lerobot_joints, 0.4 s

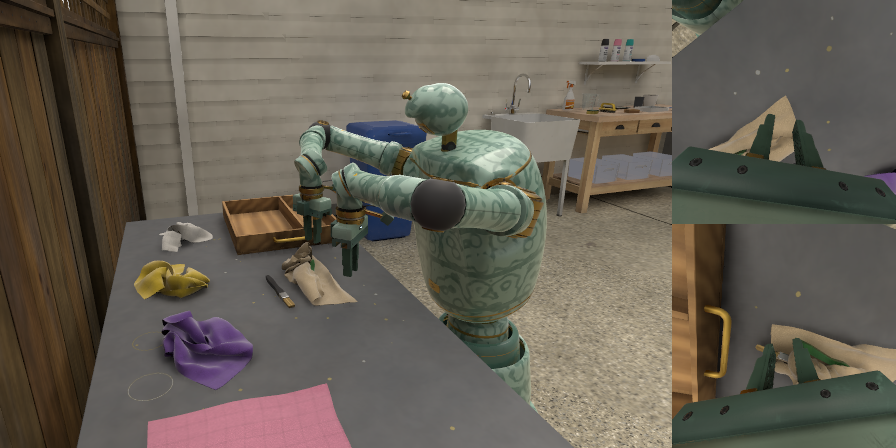R joints 128 45 -107 121 132 -97 74, 467 -175 73, -1 1 -100, -47 88 1, 24. L joints 125 30 -99 117 135 -100 73, 451 90 87, 0 0 -100, 68 73 0, 25. Torso joints 165. Base. Camera 821 1053 563, -31 -89 -33, -94 33 0
{"right_j1.pos": 128.3, "right_j2.pos": 44.7, "right_j3.pos": -106.8, "right_j4.pos": 120.6, "right_j5.pos": 131.7, "right_j6.pos": -96.8, "right_j7.pos": 73.9, "right_grip.pos": 22, "left_j1.pos": 125.0, "left_j2.pos": 30.0, "left_j3.pos": -98.9, "left_j4.pos": 117.3, "left_j5.pos": 134.8, "left_j6.pos": -100.4, "left_j7.pos": 73.3, "left_grip.pos": 23, "t1.pos": 165.5, "forward.pos": 0.0, "left.pos": 0.0, "turn_left.pos": 0.0}

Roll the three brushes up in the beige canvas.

{"right_j1.pos": 128.9, "right_j2.pos": 44.5, "right_j3.pos": -109.4, "right_j4.pos": 120.7, "right_j5.pos": 129.8, "right_j6.pos": -94.1, "right_j7.pos": 84.5, "right_grip.pos": 22, "left_j1.pos": 125.2, "left_j2.pos": 29.6, "left_j3.pos": -102.2, "left_j4.pos": 118.0, "left_j5.pos": 131.4, "left_j6.pos": -95.5, "left_j7.pos": 89.2, "left_grip.pos": 22, "t1.pos": 164.9, "forward.pos": 0.0, "left.pos": -0.1, "turn_left.pos": 0.0}
